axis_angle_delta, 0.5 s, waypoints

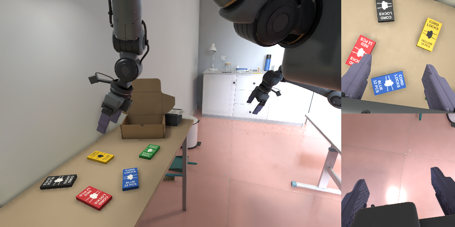R 577 -173 103, 40 14 -90, 91 -19 37, 94. L 247 639 227, 18 42 -89, 92 -40 0, 75. Base. Camera -367 557 478, 91 -20 -35, -23 -97 -2

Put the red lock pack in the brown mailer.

right position: 0.0 0.0 -0.1
left position: -9.6 7.3 -14.1; rotation: -0.42 0.26 -0.87 18.6
base: 0.0 0.0 0.0
